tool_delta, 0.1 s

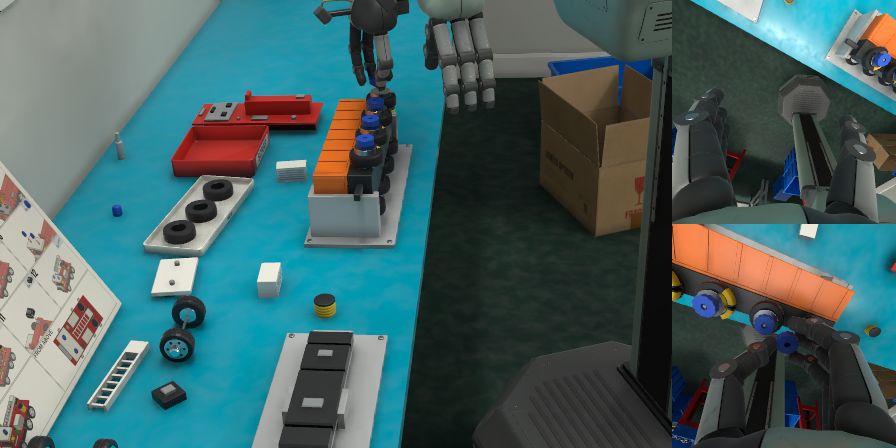R 24 624 1614, 0 100 0, -28 0 96, 22, tips 0 -17 144, 23 13 145, 0 23 147, -23 12 145. L 111 490 1247, 0 100 0, -24 0 97, 126, tips 0 76 145, 23 -74 147, 0 -74 147, -23 -74 147. Base. Camera 808, -3 49 87, 100 7 0

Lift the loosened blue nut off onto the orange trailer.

R508482499500500534485t500505498i500501501m500490497r500501501 L500500500500500500500 B500500500
